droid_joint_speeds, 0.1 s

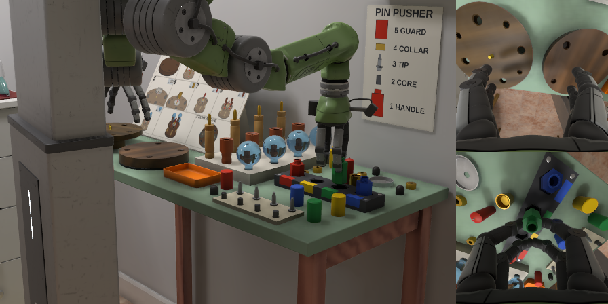R joints -17 -30 83 46 139 121 -65, 442 -85 75, 1 0 -100, -76 -65 -1, 21, tips 18 -18 145, 18 19 145, -18 5 140, -18 -5 140. L joints 69 -36 68 81 60 -148 101, 195 494 110, 0 0 -100, 34 -94 0, 126, tips 18 74 147, 18 -74 147, -18 -74 147, -18 74 147. Torso joints 751. Base. Camera -422 -1125 448, 49 84 -25, 86 -50 0

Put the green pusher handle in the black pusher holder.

[0.01, -0.02, 0.00, 0.01, 0.00, -0.01, -0.01, 0.95, 0.000, 0.000, 0.000, 0.000, 0.000, 0.000, 0.000, 0.000, 0.000, 0.000, 0.000, 0.000, -0.01, -0.01, -0.02, 0.02, -0.01, 0.02, -0.01, 0.00, 0.000, 0.000, 0.000, 0.000, 0.000, 0.000, 0.000, 0.000, 0.000, 0.000, 0.000, 0.000, 0.000, 0.000, 0.000, 0.00]
